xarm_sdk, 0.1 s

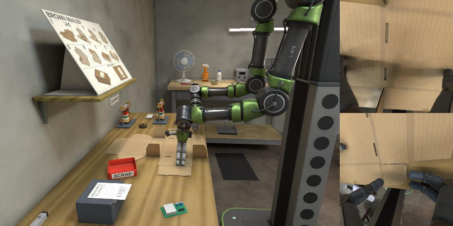R 410 -174 36, 1 24 -97, -1 -97 -24, 48, tips 0 -33 130, 12 32 131, -12 32 131. L 486 79 -2, 8 0 -100, 0 -100 0, 126, tips 0 102 127, 12 -103 128, -12 -103 128. Base. Camera 453 1033 498, 8 -96 -28, -100 -8 -1
right.set_servo_cartesian([410.0, -173.9, 36.4, -166.1, -0.3, -0.4])
right.set_gripper_position(324)
right.move_thumb(0.0, -33.2, 129.7)
right.move_index(11.5, 32.0, 130.5)
right.move_middle(-11.5, 31.9, 130.8)
left.set_servo_cartesian([486.4, 79.0, -2.4, -179.7, -4.6, 0.1])
left.set_gripper_position(850)
left.move_thumb(0.0, 102.5, 127.1)
left.move_index(11.5, -102.5, 128.3)
left.move_middle(-11.5, -103.0, 127.9)
base.move(0.0, 0.0, 0.0)

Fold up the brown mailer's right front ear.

right.set_servo_cartesian([401.8, -173.8, 22.3, -166.2, 0.0, -0.3])
right.set_gripper_position(325)
right.move_thumb(0.0, -33.3, 129.1)
right.move_index(11.5, 32.7, 131.1)
right.move_middle(-11.5, 32.4, 130.5)
left.set_servo_cartesian([482.5, 80.7, -13.9, -178.9, -4.1, 0.0])
left.move_thumb(0.0, 96.8, 131.0)
left.move_index(11.5, -103.2, 127.6)
left.move_middle(-11.5, -94.1, 134.6)
base.move(-0.1, -0.2, 0.0)
